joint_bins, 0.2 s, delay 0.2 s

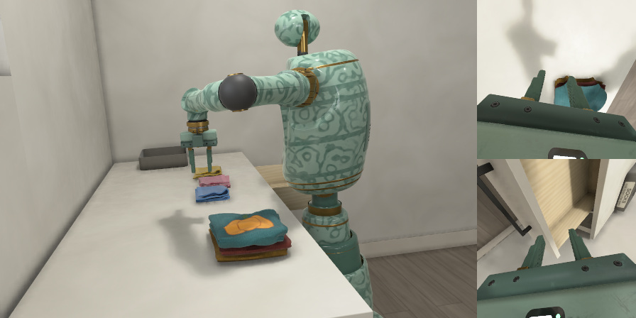R joints -5 99 -106 109 -57 -92 90, 81 -551 839, 74 -10 -67, 66 26 70, 45. L joints 107 73 -107 129 -123 100 -53, 368 316 980, 0 0 -100, -97 -23 0, 41. Torso joints 333. Base. Camera -66 1510 1282, 25 -94 -22, -97 -24 -6

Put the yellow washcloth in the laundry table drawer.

135 128 132 131 149 129 121 104 128 128 128 128 128 128 128 95 128 128 128 128
